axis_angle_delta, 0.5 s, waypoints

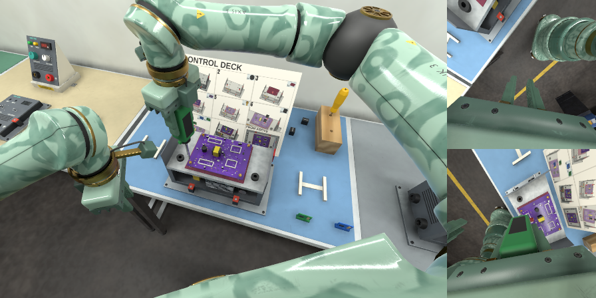R 451 -4 305, 1 0 -100, 70 -71 1, 42. L 333 143 222, -2 1 -100, -100 1 2, 22. Base. Camera 113 -18 646, 58 -14 -80, -24 -97 0

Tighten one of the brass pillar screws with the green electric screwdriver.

right position: -0.1 -0.1 -0.6; rotation: -0.49 0.62 -0.61 0.1; gripper: 3.1
left position: 0.0 0.0 0.0
base: 0.0 0.0 0.0
